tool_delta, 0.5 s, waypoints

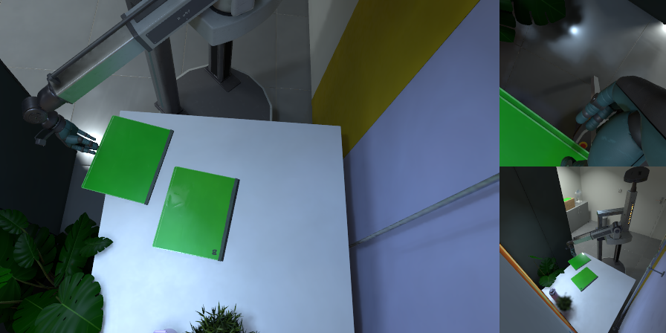R -440 1275 544, 90 39 -21, -38 92 9, 43, tips 15 19 122, 21 76 123, 4 76 123, -12 76 119, -28 78 107. Camera 2030, 9 93 36, 100 -9 0

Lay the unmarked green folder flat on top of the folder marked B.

R499486536500500500500t500500500i500500500m499500500r500500500l500500500
